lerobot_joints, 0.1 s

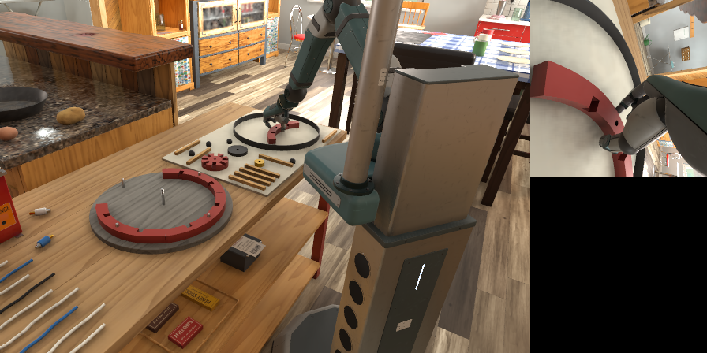R joints -5 44 109 -18 -42, 656 44 30, 29 -38 -88, 79 61 0, 28, tips 15 17 124, 15 76 125, 6 44 74. Torso joints 635. Base. Camera -662 643 617, 80 -34 -49, -37 -93 5
{"j1.pos": -5.3, "j2.pos": 43.5, "j3.pos": 109.3, "j4.pos": -18.0, "j5.pos": -42.0, "grip.pos": 29, "thumb_x.pos": 14.9, "thumb_y.pos": 17.2, "thumb_z.pos": 124.3, "index_x.pos": 15.0, "index_y.pos": 76.3, "index_z.pos": 125.3, "middle_x.pos": 6.4, "middle_y.pos": 43.7, "middle_z.pos": 74.3, "t1.pos": 635.1, "forward.pos": 0.0, "left.pos": 0.0, "turn_left.pos": 0.0}

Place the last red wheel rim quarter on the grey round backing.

{"j1.pos": -5.4, "j2.pos": 43.8, "j3.pos": 109.2, "j4.pos": -18.3, "j5.pos": -42.0, "grip.pos": 29, "thumb_x.pos": 15.0, "thumb_y.pos": 17.1, "thumb_z.pos": 124.3, "index_x.pos": 14.7, "index_y.pos": 76.1, "index_z.pos": 125.2, "middle_x.pos": 6.3, "middle_y.pos": 43.6, "middle_z.pos": 74.6, "t1.pos": 635.1, "forward.pos": 0.0, "left.pos": 0.0, "turn_left.pos": 0.0}
